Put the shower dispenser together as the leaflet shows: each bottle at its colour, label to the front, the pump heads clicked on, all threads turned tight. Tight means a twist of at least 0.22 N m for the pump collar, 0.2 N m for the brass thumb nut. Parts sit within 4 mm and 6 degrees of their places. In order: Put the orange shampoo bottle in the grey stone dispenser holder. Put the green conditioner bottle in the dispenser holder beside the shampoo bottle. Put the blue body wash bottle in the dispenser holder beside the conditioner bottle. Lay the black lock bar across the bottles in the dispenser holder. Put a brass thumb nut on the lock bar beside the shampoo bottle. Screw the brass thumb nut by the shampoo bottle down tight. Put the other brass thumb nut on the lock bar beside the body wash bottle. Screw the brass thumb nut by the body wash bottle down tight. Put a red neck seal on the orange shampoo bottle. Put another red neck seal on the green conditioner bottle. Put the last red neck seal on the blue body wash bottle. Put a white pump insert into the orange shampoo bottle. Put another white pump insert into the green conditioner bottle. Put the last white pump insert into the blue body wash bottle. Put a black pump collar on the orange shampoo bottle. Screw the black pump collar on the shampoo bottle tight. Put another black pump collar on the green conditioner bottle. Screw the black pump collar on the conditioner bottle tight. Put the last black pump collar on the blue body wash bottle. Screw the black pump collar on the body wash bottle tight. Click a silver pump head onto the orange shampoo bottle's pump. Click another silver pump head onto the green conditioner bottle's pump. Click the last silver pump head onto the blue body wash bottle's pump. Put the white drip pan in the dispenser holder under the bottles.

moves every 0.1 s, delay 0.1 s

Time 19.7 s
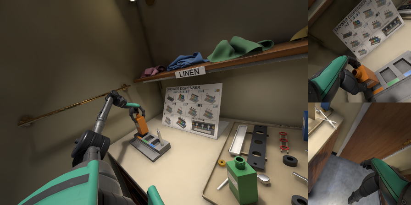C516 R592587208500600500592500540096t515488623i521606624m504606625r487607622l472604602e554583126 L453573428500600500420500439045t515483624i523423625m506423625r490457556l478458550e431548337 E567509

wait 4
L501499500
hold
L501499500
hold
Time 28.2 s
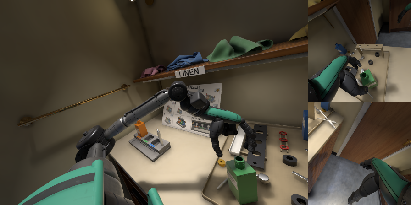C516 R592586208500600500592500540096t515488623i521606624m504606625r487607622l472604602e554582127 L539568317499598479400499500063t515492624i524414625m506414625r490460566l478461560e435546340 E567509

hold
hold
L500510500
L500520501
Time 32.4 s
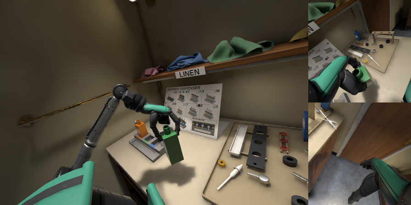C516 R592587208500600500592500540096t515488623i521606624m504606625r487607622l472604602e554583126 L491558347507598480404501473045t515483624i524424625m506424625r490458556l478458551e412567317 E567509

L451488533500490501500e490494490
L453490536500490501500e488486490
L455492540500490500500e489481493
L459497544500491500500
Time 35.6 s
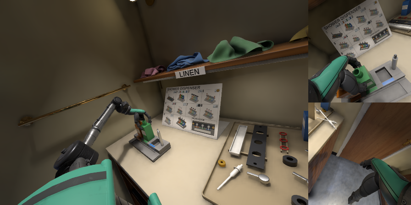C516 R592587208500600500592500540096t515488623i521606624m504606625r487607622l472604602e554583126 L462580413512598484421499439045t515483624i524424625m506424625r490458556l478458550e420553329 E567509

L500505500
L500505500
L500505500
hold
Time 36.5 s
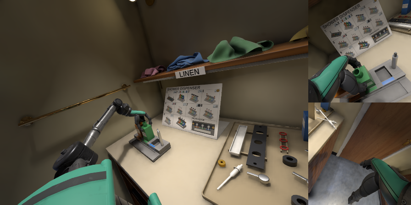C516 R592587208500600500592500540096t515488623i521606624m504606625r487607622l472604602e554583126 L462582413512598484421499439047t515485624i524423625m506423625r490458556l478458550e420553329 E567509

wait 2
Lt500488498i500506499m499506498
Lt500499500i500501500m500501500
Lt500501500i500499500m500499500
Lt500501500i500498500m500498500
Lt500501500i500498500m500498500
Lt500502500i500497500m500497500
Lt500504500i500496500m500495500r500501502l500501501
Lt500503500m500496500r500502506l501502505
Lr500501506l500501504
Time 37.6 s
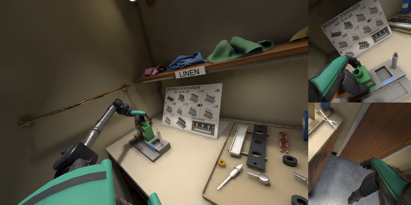C516 R592587208500600500592500540096t515488623i521606624m504606625r487607622l472604602e554583126 L462582413512598484421499439055t515488624i524419625m506418625r490459557l478459551e420553329 E567509

Ll501501506
Lr500500502
Lr500500502l501501504
Lr500500502l500500502
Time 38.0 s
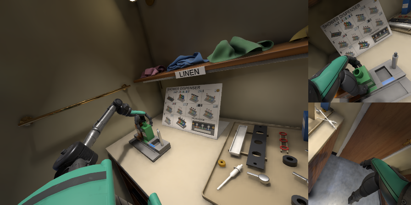C516 R592587208500600500592500540096t515488623i521606624m504606625r487607622l472604602e554583126 L462582413512598484421499439057t515490624i524418625m506417625r490460563l479461558e420553329 E567509

Lr500500502
Lr500500502
L499498500t500502500i499497500m500498500
L499487501t500503500m500497500
L500473501500501500500i500497500
L508464496501503501500
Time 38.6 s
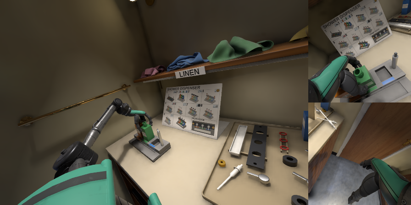C516 R592587208500600500592500540096t515488623i521606624m504606625r487607622l472604602e554583126 L462577413512598484421499439062t515492624i523415625m506415625r490460566l479461559e421552330 E567509

L519463490503505503500
L537469480505508504500
L550478471506511504500
L558487466508513504500
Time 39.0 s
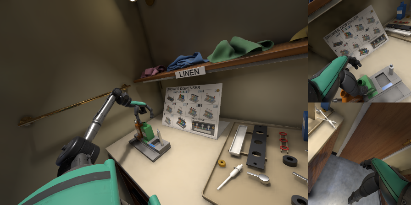C516 R592587208500600500592500540096t515488623i521606624m504606625r487607622l472604602e554583126 L472566408507599488416499446063t515492624i524414625m506414625r490460566l479461559e422549331 E567509

L560494464508513504500e501502501
L560499462509514504500e504501503
L559500461510515504500e507499506
L558501460511517504500e509497507
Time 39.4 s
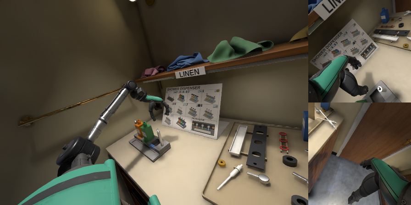C516 R592587208500600500592500540096t515488623i521606624m504606625r487607622l472604602e554583126 L499564392498600502406499465063t515492624i524414625m506414625r490460566l479461559e423549332 E567509

L557501459512517503500e511496508
L555503457512518502500
L553504455512518501500
L552504454513519500500
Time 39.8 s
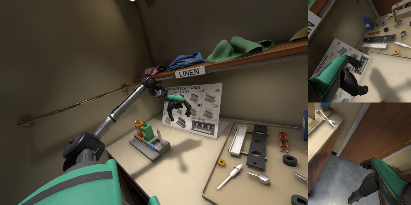C516 R592587208500600500592500540096t515488623i521606624m504606625r487607622l472604602e554582126 L519564378497598517401499486063t515492624i524414625m506414625r490460566l479461559e428547335 E567509

L551505454513519500500
L553506456513519499500
L555507459513518498500
L557508465513518496500
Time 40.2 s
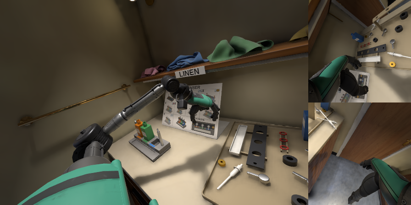C516 R592586208500600500592500540096t515488623i521606624m504606625r487607622l472604602e554583127 L541566360504593535401499513063t515492624i524414625m506414625r490460566l479461559e438543341 E567509

L559508470513518496500
L561509475512518495500e544491513
L563510479512518495500e547492509
L564510485511517494500e548492506
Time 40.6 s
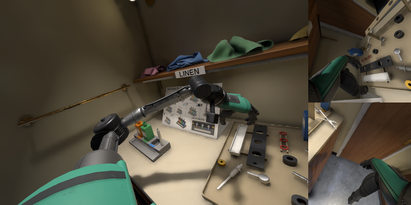C516 R592587208500600500592500540096t515488623i521606624m504606625r487607622l472604602e554582126 L566570349519585548407499537063t515492624i524414625m506414625r490460566l479461559e456540346 E567509

L565512489510516493500e549496503
L566510494509515493500e549499500
L566510497509514493500e552501496
L567508500508512493500e552502492
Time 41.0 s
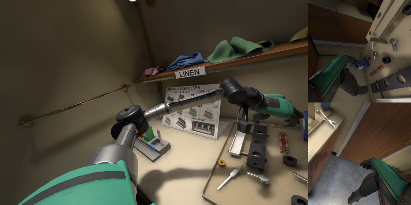C516 R592587208500600500592500540096t515488623i521606624m504606625r487607622l472604602e554583126 L596574344538575554419499559063t515492624i524414625m506414625r490460566l479461559e477539345 E567509

L567504503507511493500e554502487
L564501507505509495500e556504482
L561495511504506495500e554504478
L548491513502503497500
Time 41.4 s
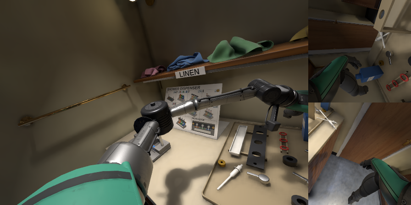C516 R592587208500600500592500540096t515488623i521606624m504606625r487607622l472604602e554583126 L623575346550568553427500569063t515492624i524414625m506414625r490460566l479461559e499541339 E567509

L532490513501501498500
L515491510
L504496506
hold
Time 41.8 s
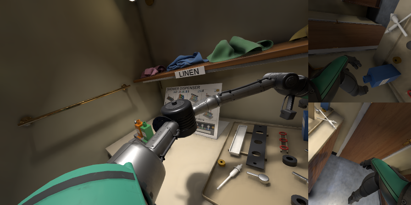C516 R592587208500600500592500540096t515488623i521606624m504606625r487607622l472604602e554583126 L632572349551567553428500569063t515492624i524414625m506414625r490460566l479461559e508541333 E567509

hold
hold
hold
L499507503
L498516505
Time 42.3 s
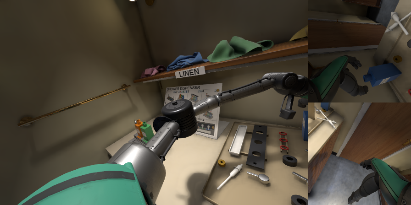C516 R592587208500600500592500540096t515488623i521606624m504606625r487607622l472604602e554583126 L632572349552567553428500569063t515492624i524414625m506414625r490460566l479461559e508542334 E567509

L497523506
L498522504
L499520502
L499515501
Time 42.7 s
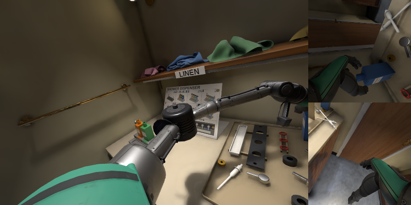C516 R592587208500600500592500540096t515488623i521606624m504606625r487607622l472604602e554583126 L631581351552567553428500569063t515492624i524414625m506414625r490460566l479461559e507546334 E567509

L499509501
hold
hold
Lt500497500i500504500m500503500
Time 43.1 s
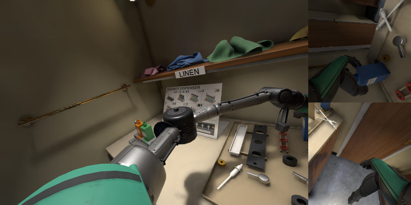C516 R592587208500600500592500540096t515488623i521606624m504606625r487607622l472604602e554583126 L631584352552567553428500569063t515492624i524414625m506414625r490460566l479461559e507547334 E567509

Lt500491500i500509500m500508500
Lt500498500i500501500m500501500
Lt500493500i499503500m500503500r500500499l500500499
Lt501486499i499507500m500506499r500500497l500500497
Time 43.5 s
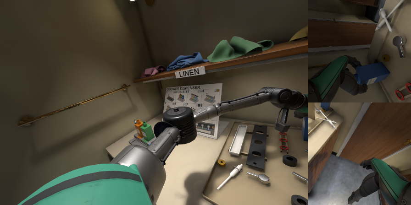C516 R592587208500600500592500540096t515488623i521606624m504606625r487607622l472604602e554583126 L631584352552567553428500569053t515487624i524419625m506418625r490460566l479461559e507547334 E567509

Lt501478496i499512499m500511498l501500497
Lt501480496i499511499m500510498r500500497
Lt501480495i499513498m499512497r500500497l501499498
Lt501480496l501499498
Lr500500497l500500498
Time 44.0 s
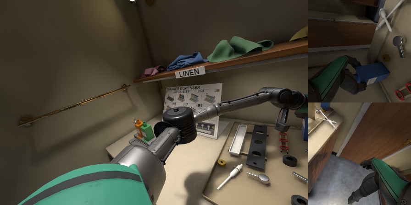C516 R592587208500600500592500540096t515488623i521606624m504606625r487607622l472604602e554583126 L631584352551567553428500569045t515482624i523422625m506422625r490460561l479460555e507547334 E567509

Lm500510498l500500498
Lr500499497l500500498
hold
Lr500499498l500499498
L499494500
L497485500e497490502
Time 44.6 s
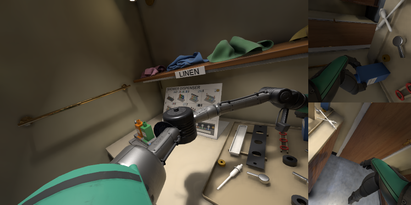C516 R592587208500600500592500540096t515488623i521606624m504606625r487607622l472604602e554583126 L631584352551567553428500569045t515482624i523423625m506422625r490459557l479459552e507547334 E567509

L487479503500497500500r499499499l500499499
L471479508500494500500
L456484512500491500500
L448489515500489500500
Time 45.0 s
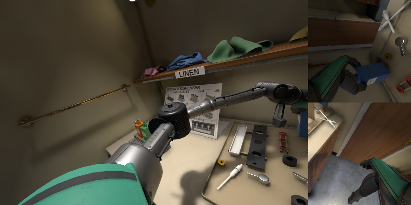C516 R592587208500600500592500540096t515488623i521606624m504606625r487607622l472604602e554583127 L623577354549567556424500565045t515482624i523423625m506422625r490458556l478458551e497541340 E567509

L444493515500487501500
L444493516500486501500
L445489516500485500500
L445486516500483500500
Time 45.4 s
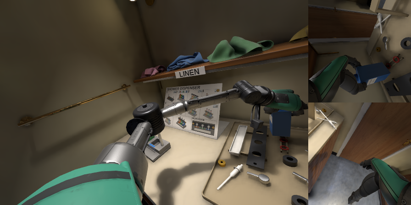C516 R592587208500600500592500540096t515488623i521606624m504606625r487607622l472604602e554583126 L601574360538567564414500551045t515482624i523423625m506422625r490458556l478458551e476540346 E567509

L447482516500482501500
L449477517500482501500
L449476517500481501500
L448479518500480501500
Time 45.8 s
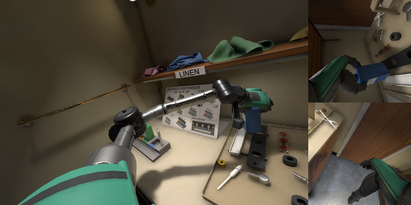C516 R592587208500600500592500540096t515488623i521606624m504606625r487607622l472604602e554583126 L579566367522567571404501529045t515482624i523423625m506422625r490458556l478458551e461540346 E567509

L447485519500480501500
L446492519500480501500
L445498519500480501500
L445503519500480501500
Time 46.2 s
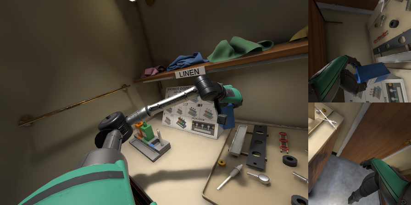C516 R592587208500600500592500540096t515488623i521606624m504606625r487607622l472604602e554583126 L554561375499567574400501499045t515482624i523423625m506422625r490458556l478458551e448542344 E567509

L445506519500480501500
L446508519500481500500
L446509520500481500500e471509488
L446508521500482501500e472510487
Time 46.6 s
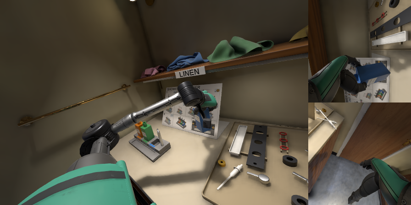C516 R592587208500600500592500540096t515488623i521606624m504606625r487607622l472604602e554583126 L534564382483567572403501476045t515482624i523423625m506422625r490458556l478458551e434545339 E567509

L446506522500483501500e474510486
L446502523500484501500e474508484
L446499525500485501500e475507483
L447496526500486501500e478508484
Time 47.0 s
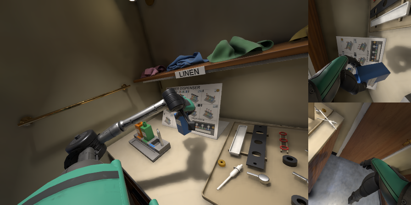C516 R592587208500600500592500540096t515488623i521606624m504606625r487607622l472604602e554583126 L509566392465567565412500452045t515482624i523423625m506422625r490458556l478458551e424549333 E567509

L448496525500488500500
L447497521500490500500
L450504511500493500500
L457513498
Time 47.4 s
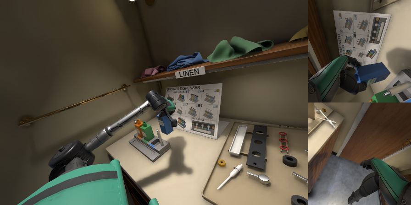C516 R592587208500600500592500540096t515488623i521606624m504606625r487607622l472604602e554583126 L490565400456567560419500441045t515482624i523423625m506422625r490458556l478458551e414552324 E567509

L466517489501499501500e475511469
L474515486e480511472
L484510489
L493505495
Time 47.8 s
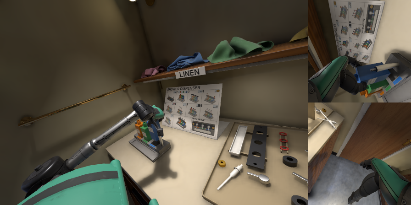C516 R592587208500600500592500540096t515488623i521606624m504606625r487607622l472604602e554583127 L477571396455566560420500440045t515482624i523423625m506422625r490458556l478458551e406555313 E567509

hold
L500500500
hold
hold
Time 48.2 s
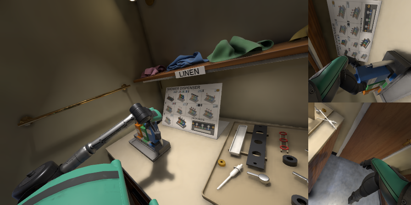C516 R592587208500600500592500540096t515488623i521606624m504606625r487607622l472604602e554583126 L475572395455566559420500439045t515482624i523423625m506422625r490458556l478458551e406555313 E567509

L500500501499499499500
L500502501498499499500
L500504501
L500505500
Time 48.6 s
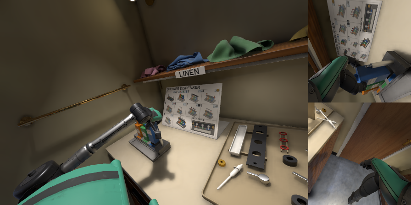C516 R592587208500600500592500540096t515488623i521606624m504606625r487607622l472604602e554583126 L475573395455568558421500439045t515482624i523423625m506422625r490458556l478458551e406555313 E567509

L500506500
L500506500
L500506500
L500505500
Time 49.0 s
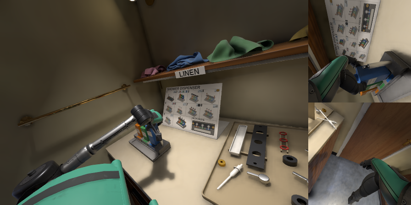C516 R592587208500600500592500540096t515488623i521606624m504606625r487607622l472604602e554583126 L475575395455568558421500439045t515482624i523423625m506422625r490458556l478458551e406555313 E567509

L500505500
L500506499
L500506499
L500506500
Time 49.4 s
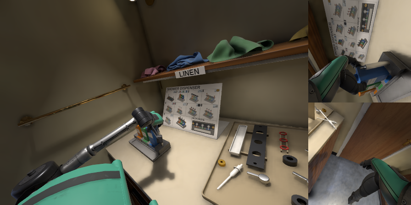C516 R592587208500600500592500540096t515488623i521606624m504606625r487607622l472604602e554583126 L476578395455568558421500439045t515482624i523423625m506422625r490458556l478458551e405555312 E567509

L500505500
L500506500
L500506500
L500506500e500505499
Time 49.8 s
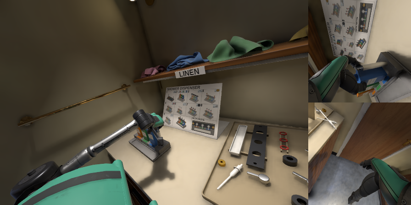C516 R592587208500600500592500540096t515488623i521606624m504606625r487607622l472604602e554583126 L476581395455568558421500439045t515482624i523423625m506422625r490458556l478458551e405555312 E567509

L499505500e499505498
L500505500
L500504500
L500503499
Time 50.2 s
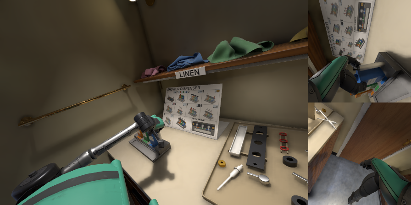C516 R592587208500600500592500540096t515488623i521606624m504606625r487607622l472604602e554583127 L476583396455568558421500439044t515482624i523423625m506422625r490458556l478458551e405557312 E567509

hold
hold
L500500501
hold
hold
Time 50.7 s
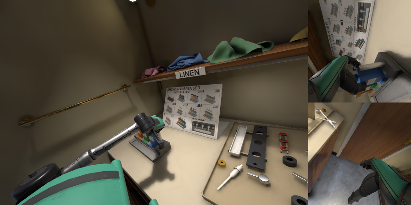C516 R592587208500600500592500540096t515488623i521606624m504606625r487607622l472604602e554583126 L476583396455568558421500439044t515482624i523423625m506422625r490458556l478458551e405556312 E567509

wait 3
Lt502486498i500507499m500507499r500499500
Lt500497500i500502500m500502500r500499500
Lt500501500i500499500m500499500r500501500
Lt500501500i500498500m500498500r500501500
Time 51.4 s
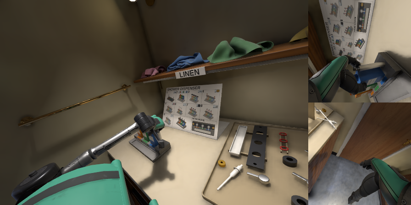C516 R592587208500600500592500540096t515488623i521606624m504606625r487607622l472604602e554583126 L476583395455568558421500439048t515485625i523422625m506422625r490458556l478458551e405556312 E567509

Lt500501500i500498500m500497500
Lt500502500i500497500m500497500
Lt500505500i500496500m500496500r500501502l500501501
Li500497500m500498500r500503503l501503503
Lr500501506l501502505
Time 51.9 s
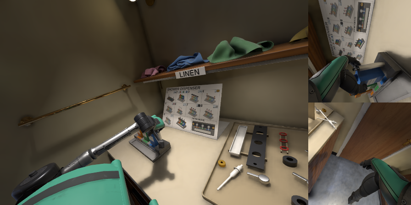C516 R592587208500600500592500540096t515488623i521606624m504606625r487607622l472604602e554583126 L476583396455568558421500439057t514489625i523417625m506417625r490460559l478460553e405556312 E567509

hold
Lt501500500r500500503l500500502
Lr500500502l500500503
Lr500500502
Lr500500502
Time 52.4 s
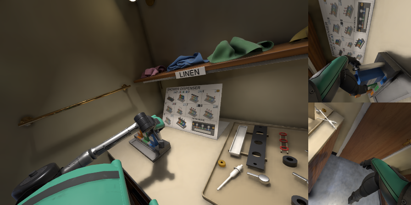C516 R592587208500600500592500540096t515488623i521606624m504606625r487607622l472604602e554583126 L476583396455568558421500439057t515489624i523417625m506417625r490460563l478461557e405556312 E567509

Lr500500502l500500502
L500499499r500500502
L502490496
L505478492t500499500i500501500
L512469488500501499500l501500500
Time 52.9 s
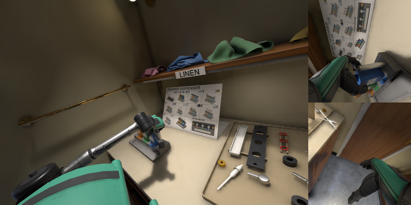C516 R592587208500600500592500540096t515488623i521606624m504606625r487607622l472604602e554583126 L477579394455568558421500439057t515489624i523417625m506417625r490460566l478461560e406556312 E567509

L518468485499502499500
L531476482497506498500e512498518
L546489480494512497500e517499523
L556501480491518495500e519498523
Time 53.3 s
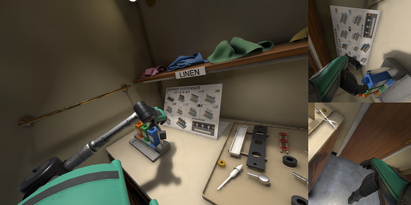C516 R592587208500600500592500540096t515488623i521606624m504606625r487607622l472604602e554583126 L486570388460571559417500444056t515489624i523418625m506417625r490460566l479461560e410555319 E567509

L559509481489522494500e519497521
L560514482486526494500
L560516483484528495500
L560516483483530496500
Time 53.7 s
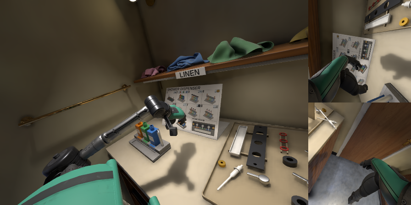C516 R592587208500600500592500540096t515488623i521606624m504606625r487607622l472604602e554583126 L511574380484582555404499472056t515489625i523418625m506417625r490460566l479461560e419552328 E567509

L560517482482531497500
L560517481482532499500
L560518481482532501500
L561518480483531503500
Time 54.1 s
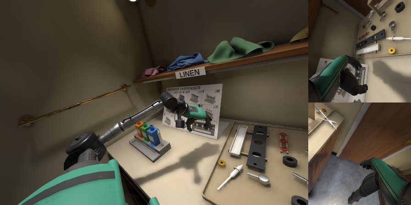C516 R592587208500600500592500540096t515488623i521606624m504606625r487607622l472604602e554583126 L539583371505595532402499521056t515489625i523418625m506417625r490460566l479461560e435546339 E567509

L561518480484529504500
L562518479485527505500
L563518480487525506500e586487509
L562516483490521506500e588491499
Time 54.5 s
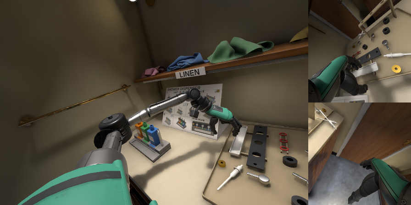C516 R592587208500600500592500540096t515488623i521606624m504606625r487607622l472604602e554583126 L561589363506599510415500552056t515489625i523418625m506417625r490460566l479461560e466540346 E567509

L559512488492517505500e588498488
L550508493495511503500
L537502500498505501500
L521499504500501500500
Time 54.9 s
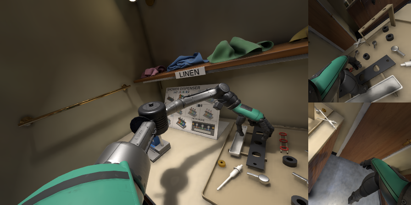C516 R592587208500600500592500540096t515488623i521606624m504606625r487607622l472604602e554583126 L583594358500600500428500570056t515489625i523418625m506417625r490460566l479461560e496541340 E567509

L509498503
hold
hold
hold
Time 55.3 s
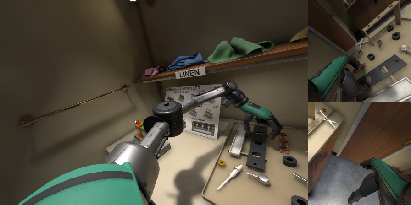C516 R592587208500600500592500540096t515488623i521606624m504606625r487607622l472604602e554583126 L587594359500600500428501570056t515489625i523418625m506417625r490460566l479461560e500541338 E567509

hold
L499508501
L498516502500499500500
L498522503
